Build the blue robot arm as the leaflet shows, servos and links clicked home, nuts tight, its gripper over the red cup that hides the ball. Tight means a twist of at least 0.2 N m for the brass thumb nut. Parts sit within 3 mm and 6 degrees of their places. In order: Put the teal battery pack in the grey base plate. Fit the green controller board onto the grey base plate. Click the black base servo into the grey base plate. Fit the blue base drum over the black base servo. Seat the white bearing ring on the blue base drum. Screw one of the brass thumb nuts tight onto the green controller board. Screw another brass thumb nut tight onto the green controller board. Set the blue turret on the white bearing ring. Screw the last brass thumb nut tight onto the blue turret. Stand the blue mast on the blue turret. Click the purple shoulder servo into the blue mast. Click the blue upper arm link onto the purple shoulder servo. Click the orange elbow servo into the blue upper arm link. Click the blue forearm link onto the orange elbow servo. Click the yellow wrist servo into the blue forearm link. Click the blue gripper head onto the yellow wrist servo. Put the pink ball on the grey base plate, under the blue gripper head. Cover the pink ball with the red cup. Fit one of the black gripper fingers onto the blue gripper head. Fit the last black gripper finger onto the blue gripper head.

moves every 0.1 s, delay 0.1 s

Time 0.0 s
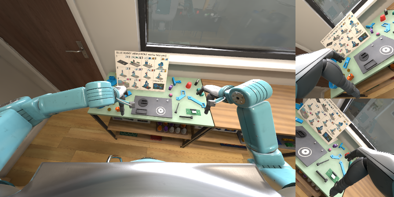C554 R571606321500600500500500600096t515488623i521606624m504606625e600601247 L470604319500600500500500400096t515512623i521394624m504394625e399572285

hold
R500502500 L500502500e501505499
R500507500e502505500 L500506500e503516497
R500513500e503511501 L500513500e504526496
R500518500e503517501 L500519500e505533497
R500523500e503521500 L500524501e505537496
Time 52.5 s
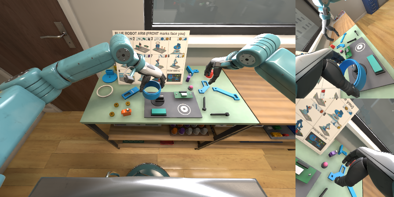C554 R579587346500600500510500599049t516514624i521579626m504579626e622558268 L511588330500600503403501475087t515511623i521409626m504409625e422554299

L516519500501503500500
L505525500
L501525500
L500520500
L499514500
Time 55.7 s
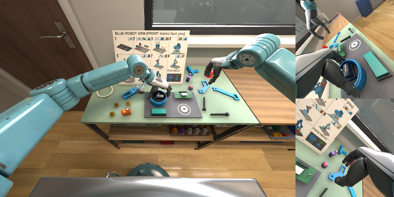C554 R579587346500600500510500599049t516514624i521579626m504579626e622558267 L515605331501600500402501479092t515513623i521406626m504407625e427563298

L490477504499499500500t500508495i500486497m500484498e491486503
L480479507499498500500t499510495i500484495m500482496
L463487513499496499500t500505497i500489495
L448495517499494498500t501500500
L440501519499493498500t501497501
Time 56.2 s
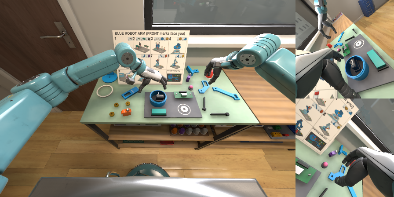C554 R579587346500600500510500599049t516514624i521579626m504579626e622558267 L500596336502600499404502473096t515522618i521388621m504387622e415559296

L439504519499492499500
L440508517499492500500e463499480
L439509515500491500500e465498479
L438510513500490500500e467499477
L438510512500490500500e469499477
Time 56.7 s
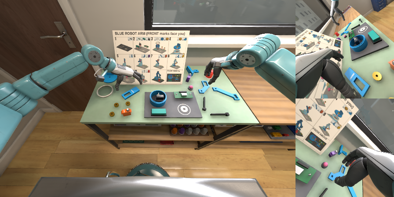C554 R579587347500600500510500599049t516514624i521579626m504579626e622558267 L468600345504600499409503458096t515519619i521388620m504387621e396560285

L439509511501490501500
L439506510501490501500
L443505509501490501500
L451506508501492501500
L468510505501495501500
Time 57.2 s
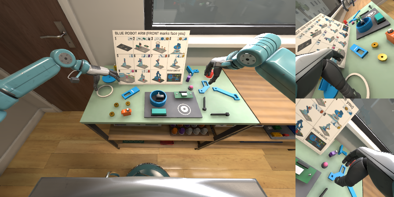C554 R579587346500600500510500599049t516514624i521579626m504579626e622558268 L438604350503600501418503443096t515519619i521388620m504387621e384558274

L485513503501497501500
L495514501
L499512500
L500507500
hold
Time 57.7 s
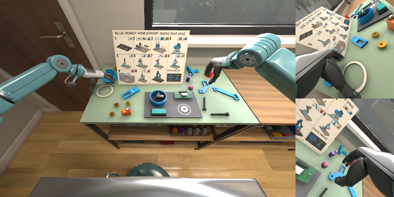C554 R579587346500600500510500599049t516514624i521579626m504579626e622558267 L433609350502600502419503441096t515519619i521388620m504387621e383560272

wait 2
L500504499
L500509499
L500512500
L500512500
L500510500
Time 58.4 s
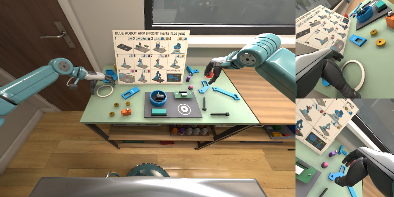C554 R579587346500600500510500599049t516514624i521579626m504579626e622558267 L433613350502600502419503441096t515519619i521388620m504387621e384562272

L499507500
L500504500
L500501500
hold
hold
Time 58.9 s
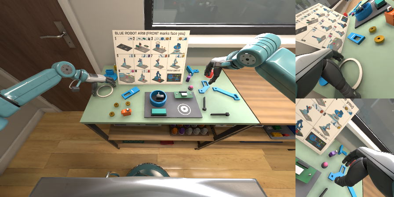C554 R579587346500600500510500599049t516514624i521579626m504579626e622558267 L433616350502600502419503441096t515519619i521388620m504387621e384563272

Lt500496503i500504503m501505503
hold
Lt500495503i500506503m500505503
Lt500495503i500507503m500505502
Lt500494502m500506501
Lt500494502i500504501m500505500
